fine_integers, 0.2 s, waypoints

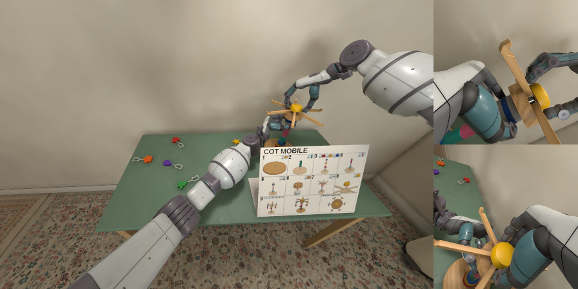R 847 -418 300, 1 0 -100, 67 74 0, 60, tips 21 18 154, 34 98 155, 9 98 154. L 845 -406 215, 1 -99 14, -100 -1 0, 30, tips 21 -24 153, 21 -93 155, 9 -56 78. Base. Head -2 43. Camera 229 -3 643, 73 -3 -69, -4 -100 0
84707,-41841,29971,11359,29246,58,5962,2132,1827,15364,3363,9827,15489,869,9830,15439,84530,-40567,21479,11121,-11050,12828,3000,2127,-2409,15311,2150,-9295,15484,868,-5604,7823,0,0,0,-416,7563

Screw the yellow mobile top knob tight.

84707,-41658,30003,4855,31002,60,4882,2124,2359,15364,3363,9302,15490,869,9387,15439,84459,-40608,21500,11112,-11090,12809,1465,2150,-3161,15189,2276,-8169,15331,870,-5557,7857,-2,-7,0,-410,7563
